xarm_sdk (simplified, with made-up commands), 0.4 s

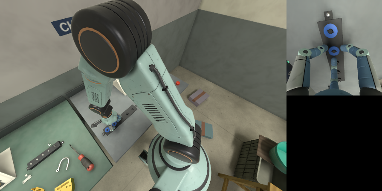R 326 133 25, -1 -1 -100, 80 -60 0, 39, tips 0 -28 147, 24 14 147, -24 14 146. Base. Camera 23 159 672, 41 -41 -82, -71 -71 0
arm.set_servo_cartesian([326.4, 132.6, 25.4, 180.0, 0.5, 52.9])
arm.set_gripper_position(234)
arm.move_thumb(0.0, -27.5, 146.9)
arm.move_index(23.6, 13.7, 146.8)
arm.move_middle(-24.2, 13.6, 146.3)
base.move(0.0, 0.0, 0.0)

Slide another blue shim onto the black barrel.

arm.set_gripper_position(131)
arm.move_thumb(0.0, -16.9, 146.9)
arm.move_index(15.1, 8.6, 146.8)
arm.move_middle(-18.4, 10.7, 147.3)
base.move(0.1, 0.0, 0.0)
